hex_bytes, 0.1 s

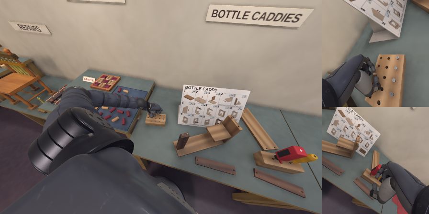R 545 412 11, 0 100 1, 20 -1 98, 7, tips 18 31 106, 18 63 108, 7 44 74, -10 40 66, -21 39 59. L -35 698 487, 0 100 0, -82 0 -58, 7, tips 17 -31 106, 18 -62 107, 6 -44 74, -10 -40 66, -21 -39 60. Base. Head 40 51. Camera 726, 0 77 63, 100 0 0

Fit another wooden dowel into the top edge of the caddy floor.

800800800800800800ED0800800800800800800800800800800800800800800800800800800800800800FFD8007F3800800800800800800800800800800800800800800800800800800
